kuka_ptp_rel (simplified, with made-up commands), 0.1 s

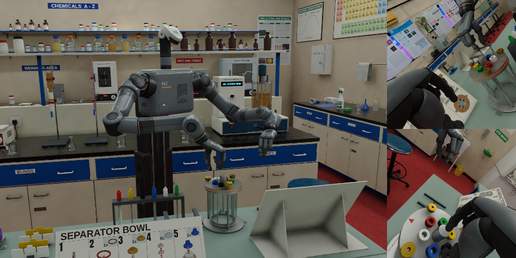R joints 33 50 -43 108 63 -57 -8, 566 -110 274, 1 0 -100, 55 84 0, 18, tips 16 23 124, 26 70 125, 6 44 75, -13 40 66. L joints 16 42 -15 100 83 -57 -44, 590 185 281, 17 -30 -94, -47 81 -35, 19, tips 16 -22 123, 26 -71 125, 6 -44 74, -13 -41 66. Torso joints 828. Base. Camera 1611 -1080 730, -76 62 -20, 63 77 -2

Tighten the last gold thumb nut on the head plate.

R: PTP_REL {A1 0.69, A2 0.22, A3 0.06, A4 -0.66, A5 3.79, A6 -0.99, A7 -5.12}
